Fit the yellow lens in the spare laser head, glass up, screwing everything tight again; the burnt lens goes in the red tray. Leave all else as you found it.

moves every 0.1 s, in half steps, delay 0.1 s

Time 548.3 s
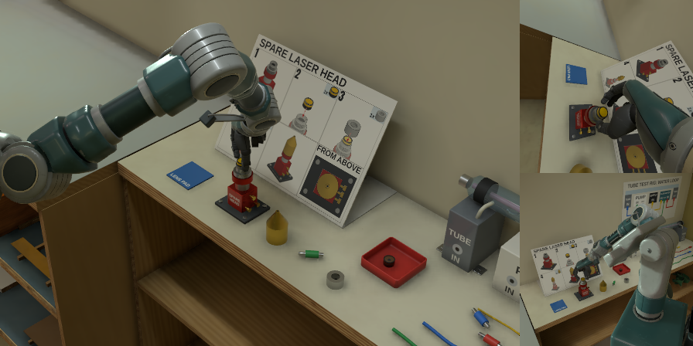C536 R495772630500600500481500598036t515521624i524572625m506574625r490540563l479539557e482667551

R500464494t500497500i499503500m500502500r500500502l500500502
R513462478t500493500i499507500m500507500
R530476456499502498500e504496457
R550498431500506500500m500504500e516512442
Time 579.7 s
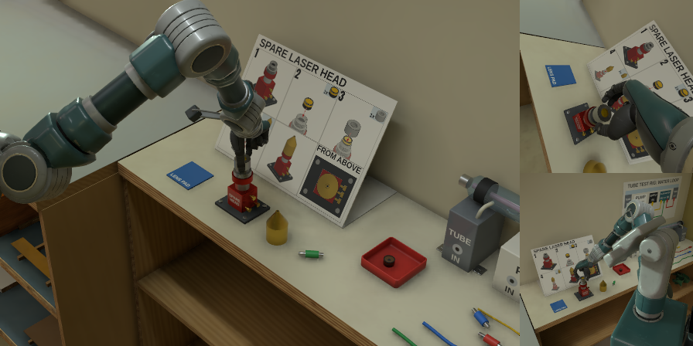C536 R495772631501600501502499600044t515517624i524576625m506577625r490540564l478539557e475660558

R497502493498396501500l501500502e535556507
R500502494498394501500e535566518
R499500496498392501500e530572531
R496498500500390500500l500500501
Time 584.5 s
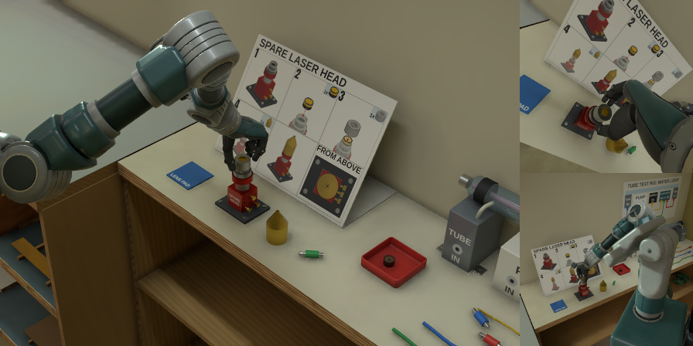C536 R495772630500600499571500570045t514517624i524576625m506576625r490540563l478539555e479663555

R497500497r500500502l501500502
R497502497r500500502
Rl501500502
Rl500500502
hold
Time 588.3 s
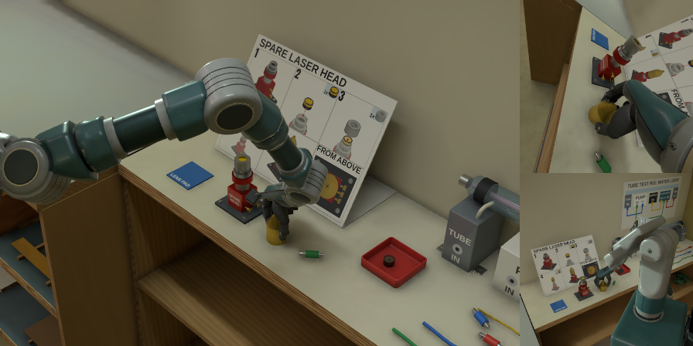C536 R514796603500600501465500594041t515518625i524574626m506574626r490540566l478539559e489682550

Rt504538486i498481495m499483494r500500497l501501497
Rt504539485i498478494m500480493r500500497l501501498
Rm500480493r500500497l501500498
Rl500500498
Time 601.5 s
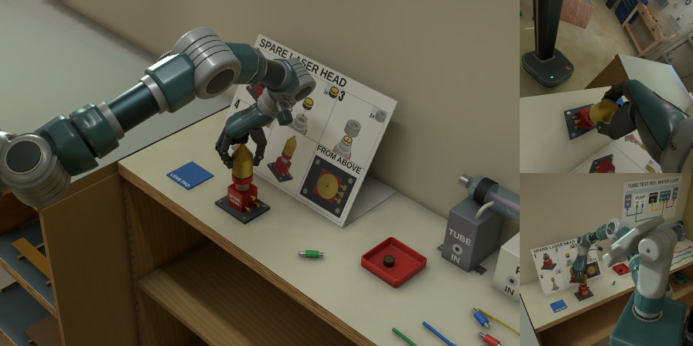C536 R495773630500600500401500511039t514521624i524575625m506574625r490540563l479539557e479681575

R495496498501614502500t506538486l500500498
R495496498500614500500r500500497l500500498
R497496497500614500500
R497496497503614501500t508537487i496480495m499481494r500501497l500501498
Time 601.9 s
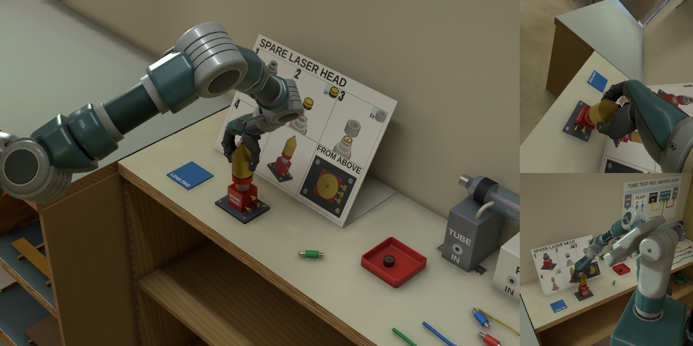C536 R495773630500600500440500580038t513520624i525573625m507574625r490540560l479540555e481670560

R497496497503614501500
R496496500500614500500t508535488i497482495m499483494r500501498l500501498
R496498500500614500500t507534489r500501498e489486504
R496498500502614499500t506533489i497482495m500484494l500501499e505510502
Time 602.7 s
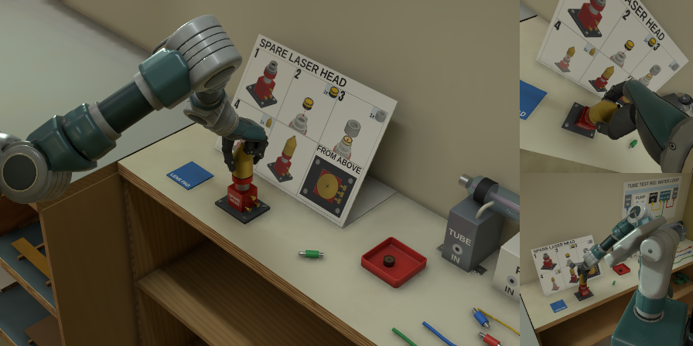C536 R495773630500600500584500555039t515519624i524574625m506573625r490542556l478542551e480666557

R496498500500534500500t499500500i500500499m500501500r501499500
R496498500500510500500t500498500i500501500
R495498498500500500500t501498500i500501500m500501500
R497498499499464498500t501498500i500502500m500501500
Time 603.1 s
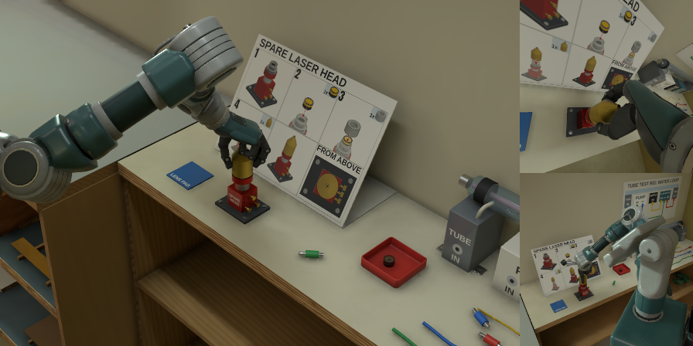C536 R495773630500600500597500523042t514518624i524575625m506575625r491542556l478542551e480669562

R499498498499420498500t500495500i500503500m500503500r500500501l500499501
R499498496500394500500t500493500i500508500m501508500r500498503l500498504
R498498494500388500500t500495500i500505500r499499506l500499503e517502429
R497500499502398499500t500498500m500503500l501499505
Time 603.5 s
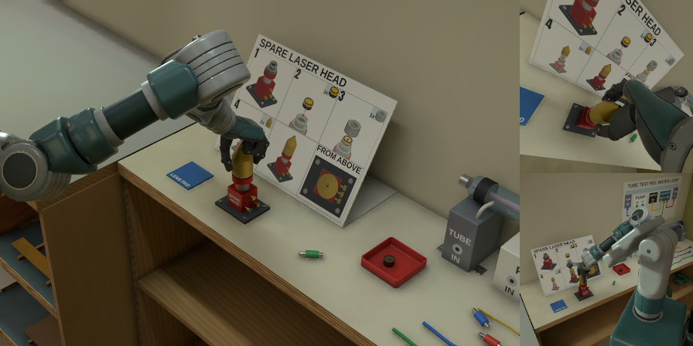C536 R495773630500600499577501564051t515513624i524579626m506579626r491541557l478541552e484671550

R498498501501414497500r500500503l501499504
R499498503501424497500r500500502l500500503
R500494504504416499500r500500502l500500502e446456591
R497494503502400499500r500500502l500500502e483504559
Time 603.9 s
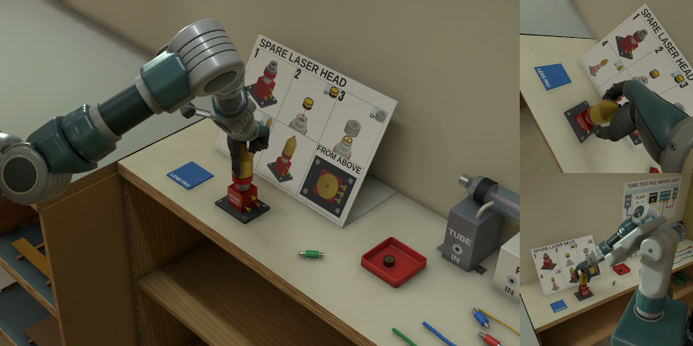C536 R495773630501600499521500598056t515511624i524582625m506582626r490540562l479539557e478662554

R496500491498390501500r500500502e520542524
R500502489498388501500t500501500r500500502e535562516
R500500494498388501500e529568534
R497500499497386499500e520574546
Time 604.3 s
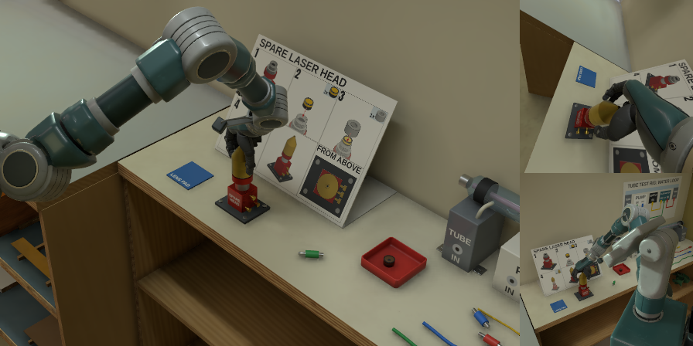C536 R495773630500600501448499585056t515511624i524582625m506582626r490540565l478539559e479667562

R496500500499386498500
R497500499500388500500
R497498499498408501500
R496498500498434501500
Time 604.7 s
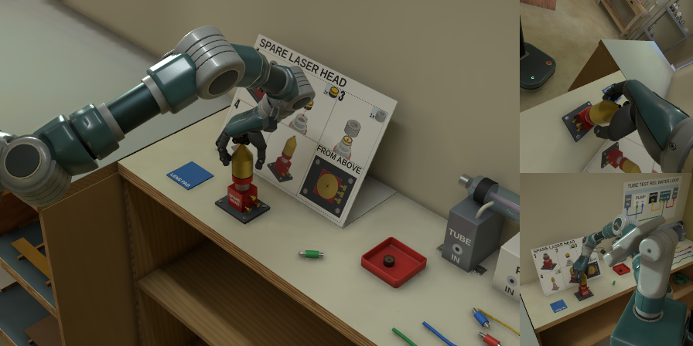C536 R495773630501600501402500520055t515512624i524582625m506582626r490540566l478539559e480680573

R495498498500450500500
R495498498500456500500
R494500496500456500500t500501500i500499500m500499500e462512556
R495498498500470500500t500507500i500493500m500493500e460504555
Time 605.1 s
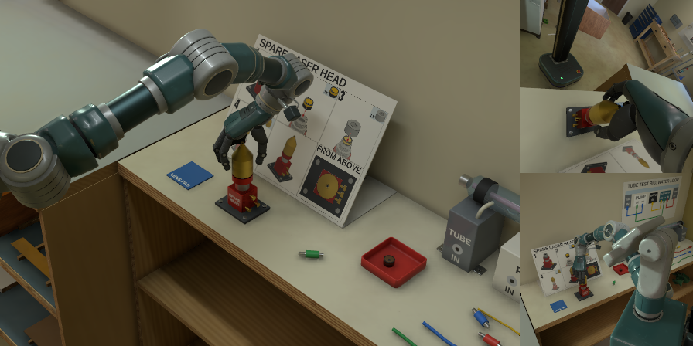C536 R495773630500600500402500478055t515512624i524582625m506582626r490540566l478539559e477685582

Rt500512500i500488500m500488500
Rt500512500i500488500m500488500
Rt500504499i499499499m500499499
R499500496499534498500t502518496i499495498m500495497r500500498l501500498e524504473
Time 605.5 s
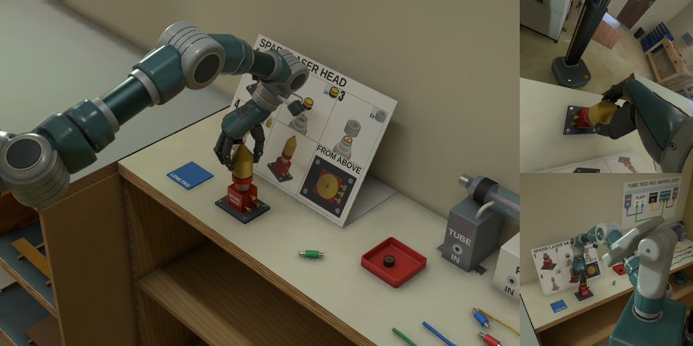C536 R495773630499600500406500465041t514517625i524574626m506573626r490540566l478539559e472684588

R501502497499578498500t504533490i498487496m500488494r500500497e552494425
R500498496501604502500t505538487i498482496m500483494l501500497e559482401
R498496494503612501500r500500497
R495496498500614500500t506538486i498478495m500479493r500500497l501500498
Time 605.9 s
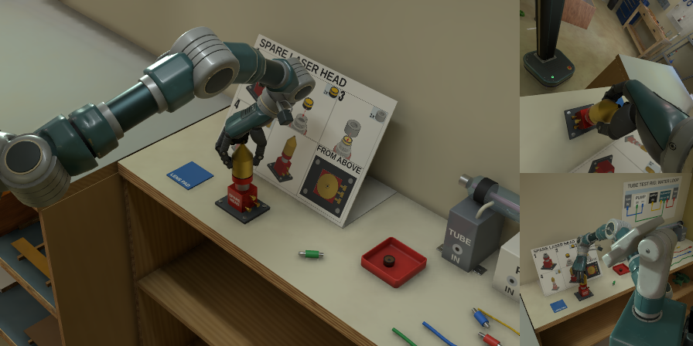C536 R495773630500600500400500509039t513521624i524575625m506574625r490540563l479539557e479682576

R495496498501614502500l500500498
R495498498503614501500t507538486r500500497l500500498
R494498496502614499500
R494498496500614500500t508537487i497480495m499481494r500501497l500501498
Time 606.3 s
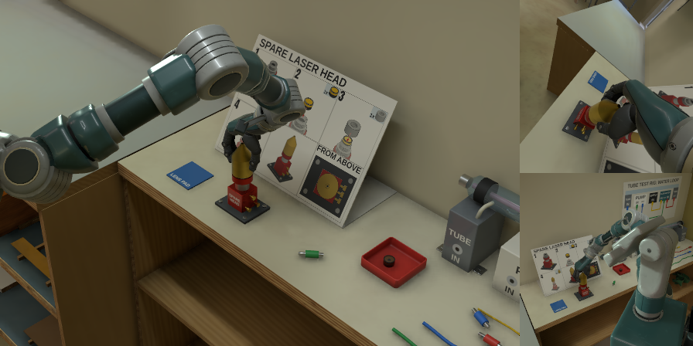C536 R495773630500600500438500579038t513520624i525574625m507573625r490540560l479539555e482671559

R495498498501614502500
R495498498501614502500t508535488i497482495m499483494l500501498
R495498498500614500500t507534489i497483496m499484494r499501499e488484503
R494498500500614500500t507533490l500501499
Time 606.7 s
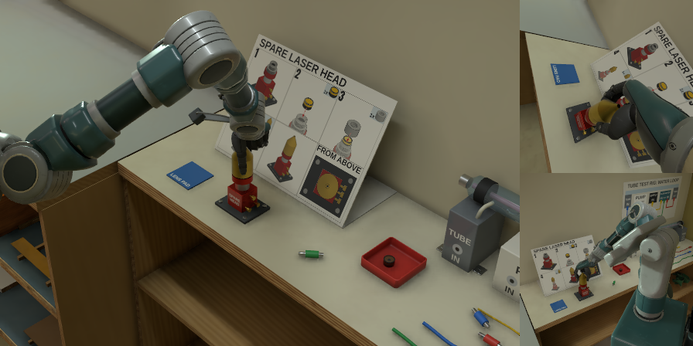C536 R495773630500600500515500599038t514520624i525574625m506573625r490541557l479540552e478662554

R494498500500614500500t506533490i497483496m500485495r500501499l500501499e517528506
R494498500500614500500t506532490r500501499e523544519
R496498500500612500500m501486495e516544539
R494498500500582500500r500501499
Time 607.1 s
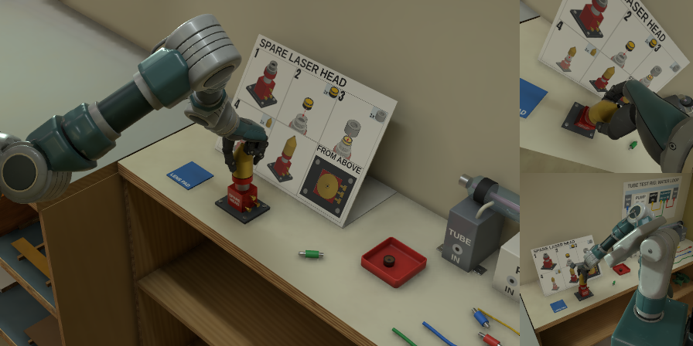C536 R495773630500600500582500557038t515520624i524574625m505573625r490542556l478542551e480666556

R494498500500538500500t505534489m500485495
hold
hold
Rt505531491i498483496m500485495
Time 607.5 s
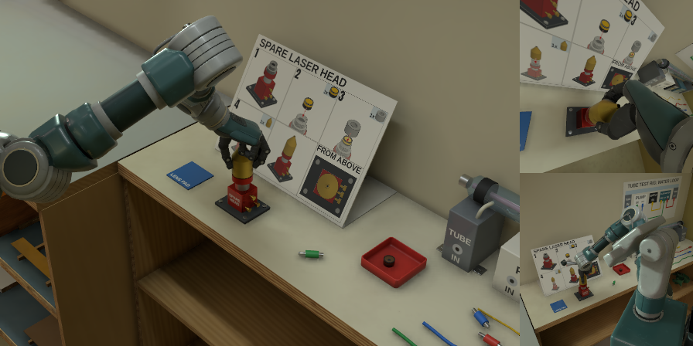C536 R495773630500600500597500523038t515520624i524574625m505573625r490543556l478542551e480669562

Rt502515497i499492498m500493498
R496498500500502500500t500499500i500501500m501500500
R496498500500494500500m500501500
R496498501499456498500t500498500i500501500m500501500
R497498499502414499500t500498500i500502500m500502500
R499498496502392499500t500497500i500504500m500503500e528510413
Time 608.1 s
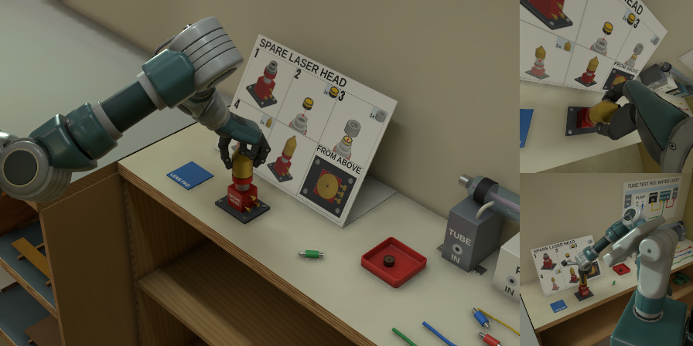C536 R495773630500600499594500535043t514518624i524576625m505575625r490543556l478542551e481669560

R498498494500388500500t501492500i500507500m501508500r500500503l500499504
R497498499499400498500t501494500i500504500r500499503l500499503
R498500501501412497500t501497500m501503500r500498507l501498506
R500498504504418499500r500499504l500499503e445446582
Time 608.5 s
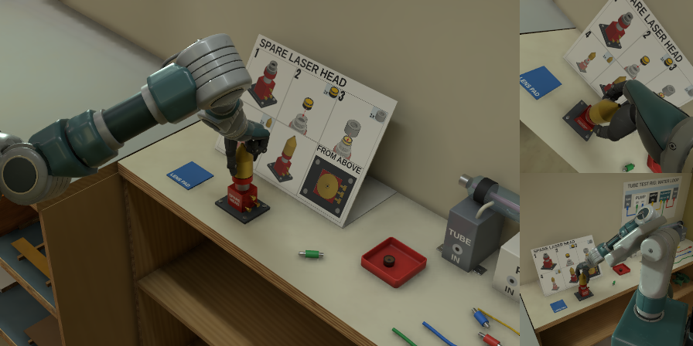C536 R495773630500600499544501590056t515511624i524582625m506582625r490542558l478541554e483668548

R500494504504408499500r500499503l500500503e458474579
R496496500500394500500r500500502l500500502e498518544
R496500491496388501500e525550520
R501502491498388501500r500500502
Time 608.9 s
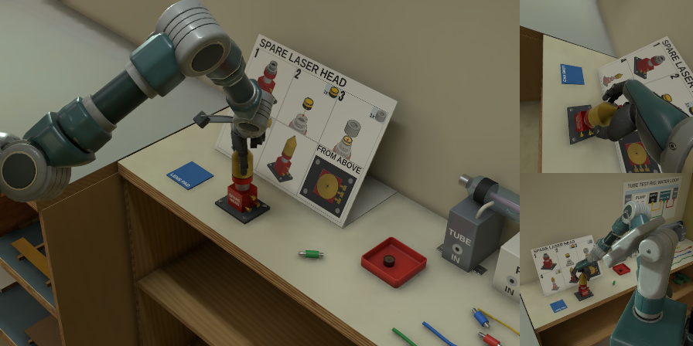C536 R494773631501600501478499598056t515511624i524582625m506582625r490541563l478540557e476662561

R499500496500386500500r500500502l501500501e526572537
R496498500499386498500
R497498499499388498500r500500502
R496498500498394501500e495570569
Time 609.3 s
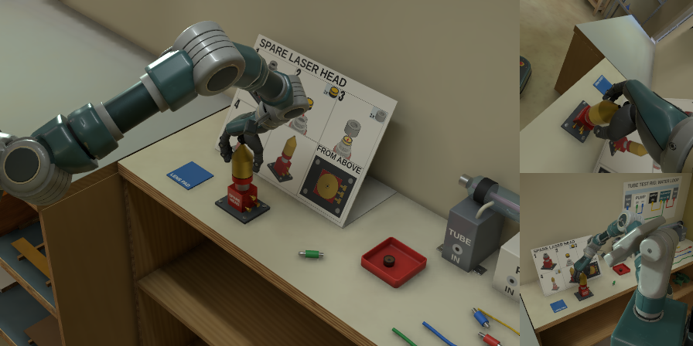C536 R495773630501600501414500551055t515511624i524582625m506582626r490541565l479540559e481675568

R496500500498420501500
R497500497500446500500
R497498497500458500500
R495498498500460500500
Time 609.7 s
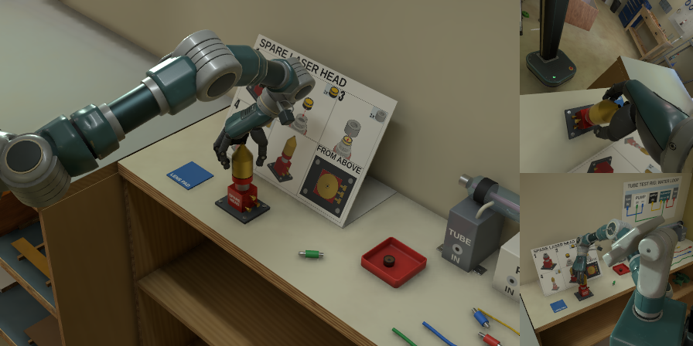C536 R495773630500600500400500493055t515511624i524582625m506582626r490541566l479540559e479684578

R493500499500460500500e467512552
R495498498500470500500t500506500i500494500m500494500e455500555
R496496500499486498500t500511500i500489500m500489500
Rt500512500i500488500m500488500
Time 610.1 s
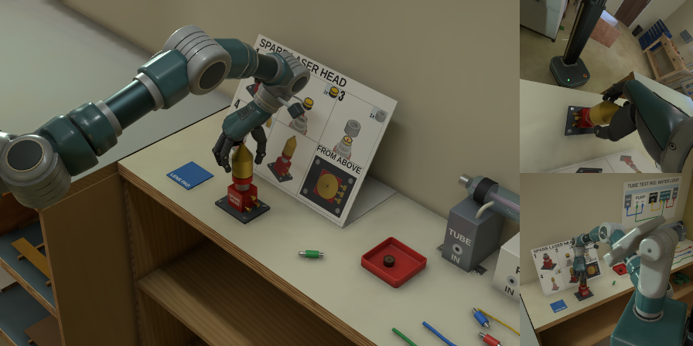C536 R495773630500600501406500466054t515512624i524581625m506581626r490541566l479540559e473685587

R499498496500502500500t500502500i500499500m500499500
R499500498500526500500t501515497i499495498m500496497r500500498l500500499e517506483
R499500498500570500500t503530492i498487497m500489495r500500497l500500497e548496436
R500498496500602500500t504539486i498481495m499483493e559482405
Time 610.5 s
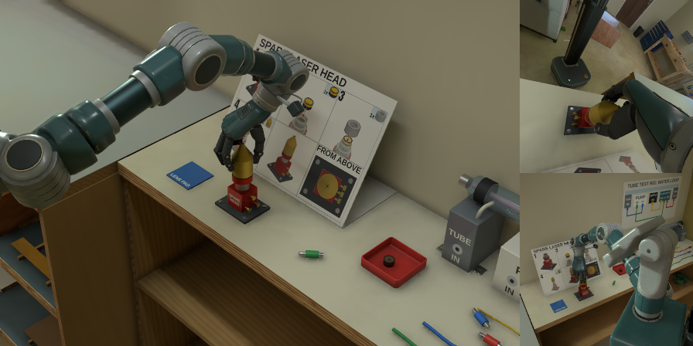C536 R495773631500600500404500471042t515518625i524575625m506574625r490541566l479540559e473684587

R498496494503612501500t504536487r500500497
R497496497503612501500t506538486i498477494m499479493r500500497l501501498
R495496498501612502500l501501498
R495496498501614502500r500500497l500501498
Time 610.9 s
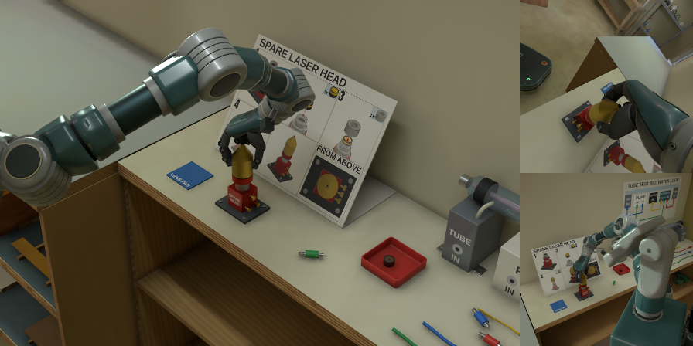C536 R495773630500600500411500545038t513521624i524575625m506574624r490540562l479540556e482677567

R495498498500614500500t507538486l500500498
R495498498500614500500t507538486i497479494m500481493r499500497l500500498
R495496498502614499500t507537487i497479495m500482494l500501498
R495496498502614499500t506536487i497480495r500501498l500501498
